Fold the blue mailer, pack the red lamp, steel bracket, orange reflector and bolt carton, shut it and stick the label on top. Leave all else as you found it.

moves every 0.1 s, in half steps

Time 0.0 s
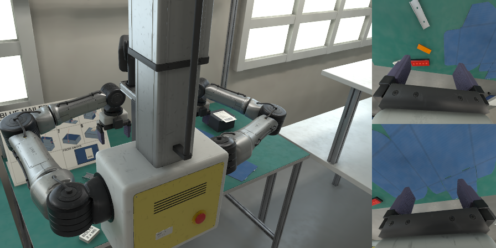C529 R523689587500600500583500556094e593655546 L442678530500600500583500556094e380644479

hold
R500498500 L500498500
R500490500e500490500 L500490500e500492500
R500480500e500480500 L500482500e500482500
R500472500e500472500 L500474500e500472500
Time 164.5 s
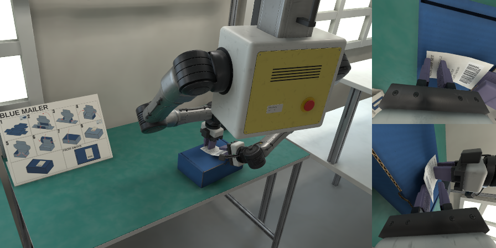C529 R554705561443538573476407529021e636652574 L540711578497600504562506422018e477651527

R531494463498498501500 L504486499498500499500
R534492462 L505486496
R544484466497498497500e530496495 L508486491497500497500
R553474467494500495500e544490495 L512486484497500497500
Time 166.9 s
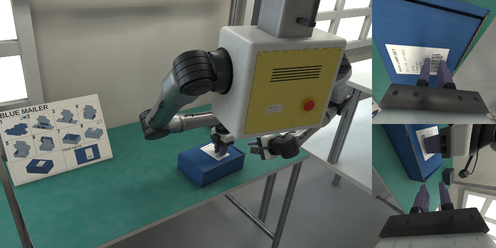C529 R582693553446550567469413539024e666641571 L551711564502600499562498421018e481655523

L500522500
L500516500
L502512499503500503500
L502512499506500506500
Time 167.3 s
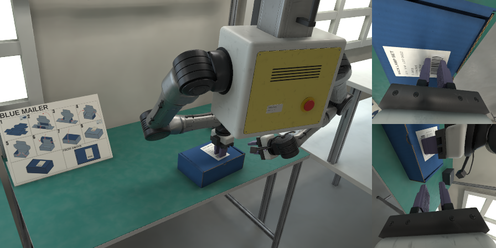C529 R582693553446550567469413539024e666641571 L551712564500600501562501421018e481655523

L500512500508500506500
R502500499 L500510500508500506500
hold
hold
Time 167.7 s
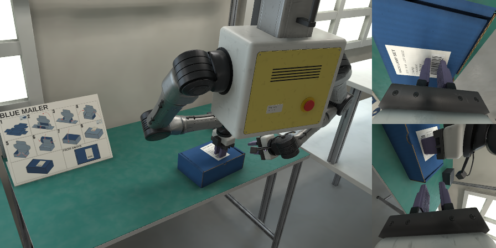C529 R582693553446550567469413539024e666641571 L551712564496600505562506422018e482656523

hold
R502498501 L499476498497500497500
R505498503498500499505 L494440494494500495507
R514492510492500494500 L474422483494500495500
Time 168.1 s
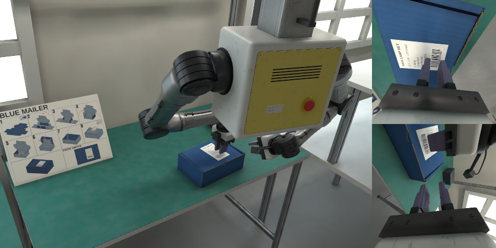C529 R583693554446551567468414540024e666640571 L550704563499600502562502421018e480655524

R522484518488500489512 L452430467495500497515
R534480523485500486500 L435440453e425476475
R539478526483500486519 L429444444500500500518
R540476529481500485500 L424444444
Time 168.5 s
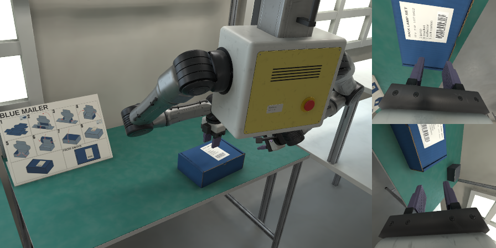C529 R590689559452564560460423550043e674630573 L537691553500600501562501421041e465650519

R540476528481500485510 L424444442498500501509
R540476528481500485500 L424444444
R537478526481500485500 L429448446
R522484516 L454468466
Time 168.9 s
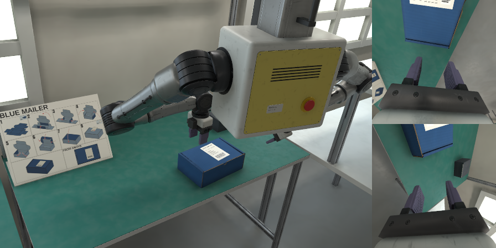C529 R597684564459575551453434559050e683616574 L523681543500600501562501421050e449644509

R508494506 L481488487
hold
hold
hold
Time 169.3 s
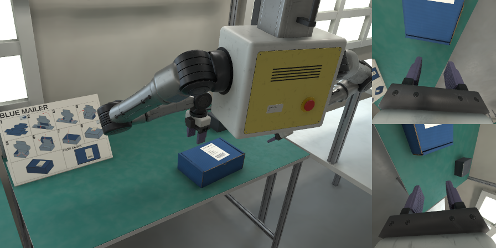C529 R598683565460576550452436560050e684614573 L521679541500600500562500421050e447642507

hold
hold
hold
hold
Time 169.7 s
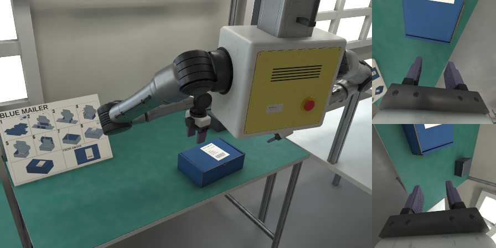C529 R598683565460576550452435559050e684614573 L521679541500600500562500421050e447642507

hold
hold
hold
hold
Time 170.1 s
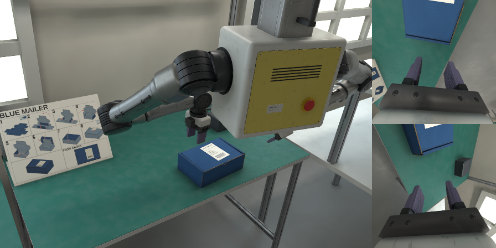C529 R598683565460576550452435559050e684614573 L521679541500600500562500421050e447642507

done
